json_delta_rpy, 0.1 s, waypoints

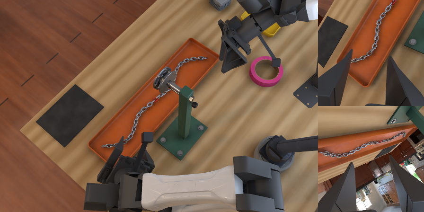R 274 -67 104, 28 72 -63, -68 61 40, 60. L 257 286 103, 67 -37 -64, -73 -48 -49, 60. Camera -27 395 940, 35 -25 -90, -65 -76 -4

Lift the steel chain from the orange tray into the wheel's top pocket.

{"right": {"position": {"x": 25.9, "y": 24.9, "z": -1.5}, "rotation": {"roll": -5.5, "pitch": -2.5, "yaw": 10.5}, "grip": 0.69}, "left": {"position": {"x": 16.3, "y": -16.9, "z": -2.6}, "rotation": {"roll": 1.9, "pitch": 4.4, "yaw": -4.4}, "grip": 0.69}}
